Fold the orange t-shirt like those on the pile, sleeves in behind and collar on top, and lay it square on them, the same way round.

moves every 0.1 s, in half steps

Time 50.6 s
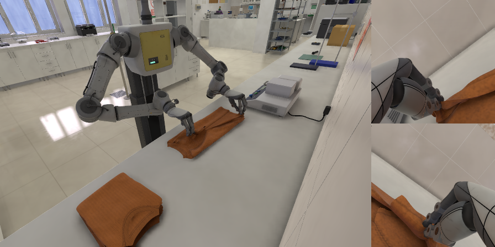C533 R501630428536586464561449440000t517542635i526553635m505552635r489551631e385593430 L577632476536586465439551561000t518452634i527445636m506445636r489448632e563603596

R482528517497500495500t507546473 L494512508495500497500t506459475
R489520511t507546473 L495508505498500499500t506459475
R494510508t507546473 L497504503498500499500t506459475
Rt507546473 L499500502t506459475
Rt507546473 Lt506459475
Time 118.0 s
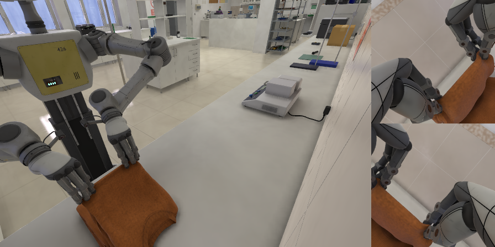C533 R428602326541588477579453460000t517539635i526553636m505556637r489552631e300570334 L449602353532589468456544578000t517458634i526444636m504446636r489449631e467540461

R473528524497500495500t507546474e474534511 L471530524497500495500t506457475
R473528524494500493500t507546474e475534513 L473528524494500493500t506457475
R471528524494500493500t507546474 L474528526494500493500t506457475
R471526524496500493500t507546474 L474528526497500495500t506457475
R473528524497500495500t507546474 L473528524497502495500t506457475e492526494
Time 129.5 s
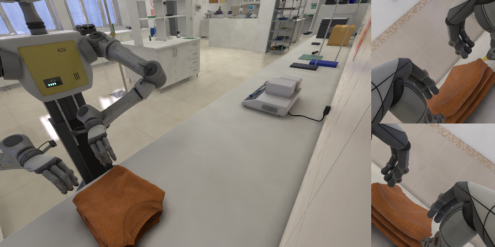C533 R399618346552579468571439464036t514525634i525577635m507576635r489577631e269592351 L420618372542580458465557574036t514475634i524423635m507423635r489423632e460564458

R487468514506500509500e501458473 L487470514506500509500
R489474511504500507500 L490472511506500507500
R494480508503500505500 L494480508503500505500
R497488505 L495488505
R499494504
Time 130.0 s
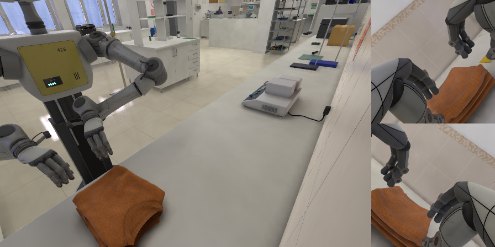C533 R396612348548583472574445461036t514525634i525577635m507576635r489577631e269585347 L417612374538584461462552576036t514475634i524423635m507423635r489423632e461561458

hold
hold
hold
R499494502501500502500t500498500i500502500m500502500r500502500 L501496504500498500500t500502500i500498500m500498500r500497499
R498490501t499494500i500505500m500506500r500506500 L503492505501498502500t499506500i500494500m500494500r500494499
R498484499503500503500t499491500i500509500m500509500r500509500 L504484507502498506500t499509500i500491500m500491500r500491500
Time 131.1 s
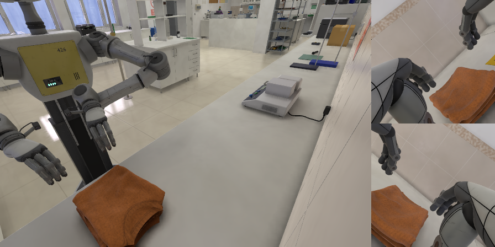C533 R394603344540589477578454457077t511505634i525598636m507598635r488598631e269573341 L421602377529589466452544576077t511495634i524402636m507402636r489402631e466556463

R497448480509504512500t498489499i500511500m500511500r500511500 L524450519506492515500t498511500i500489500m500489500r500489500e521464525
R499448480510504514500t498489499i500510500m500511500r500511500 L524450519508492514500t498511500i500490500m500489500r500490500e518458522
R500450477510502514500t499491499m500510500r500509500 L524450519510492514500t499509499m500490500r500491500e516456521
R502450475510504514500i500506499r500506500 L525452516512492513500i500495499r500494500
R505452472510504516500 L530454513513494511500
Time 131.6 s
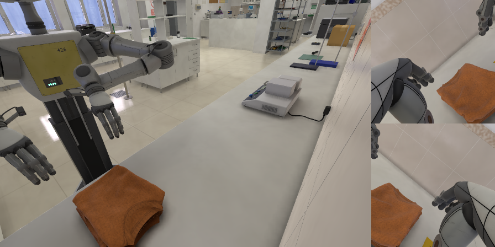C533 R393590337527595485581469451104t509490633i525611635m507613635r488613632e272555335 L427590381519595476441530575104t509510633i525389635m507387636r488388631e471545469

R512454468510504516500t500499500 L537454509513494511500
R517454462510504516500 L544454503514492513500
R523456461510504516500 L548456495514492513500
R525458456509506516500 L553456490516494512500
R527460455509506516500e557458487 L555460487516494512500e504450514
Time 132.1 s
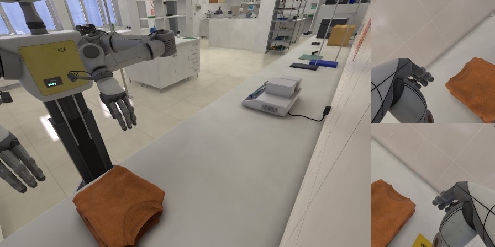C533 R398579326512599494583487445104t509490633i525613635m507613635r488613632e281541331 L440579380508599491434512574104t509510633i525388635m507387636r488387631e474533475

R526464458509504516500e553466488 L552464486513494511500
R523468463507504512500e550478493 L546468488510494508500e498480499
R521474472505504509500 L539474490508496506500e498482499
R517480477504504507500 L531482494506496507500
R511486487502502506500 L522488496
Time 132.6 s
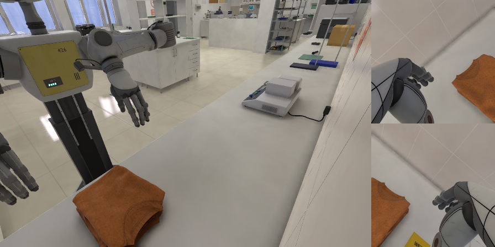C533 R404573317501600501581499442104t509490633i525613635m507613635r488613632e292534329 L450573377500600500430500572104t509510633i525388635m507387636r488387631e474525476

R507490494 L512492499502498501500
R504494499501500502500
R501498502500500500500 L501496502500500500500
R499498502
hold
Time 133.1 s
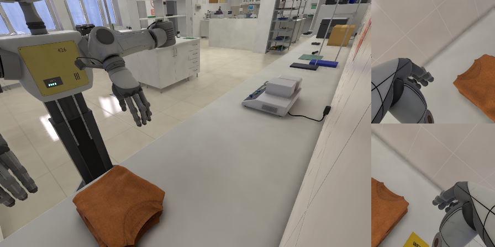C533 R404572316500600500581500442104t509490633i525613635m507613635r488613632e294534329 L451572377500600501430499572104t509510633i525388635m507387636r488387631e473524476

hold
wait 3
R499500502
hold
hold
hold
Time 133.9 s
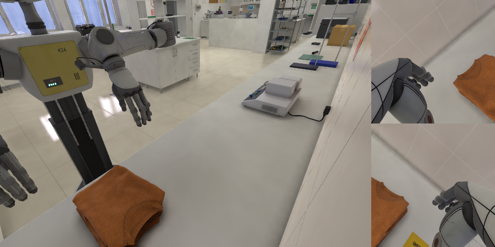C533 R404573316500600500581500442104t509490633i525613635m507613635r488613632e294534329 L451572377500600501430499572104t509510633i525388635m507387636r488387631e473524476

hold
hold
hold
hold
hold
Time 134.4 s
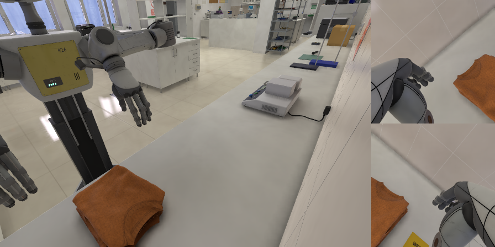C533 R404573316500600500581500442104t509490633i525613635m507613635r488613632e294534329 L451572377500600501430499572104t509510633i525388635m507387636r488387631e473524476

done
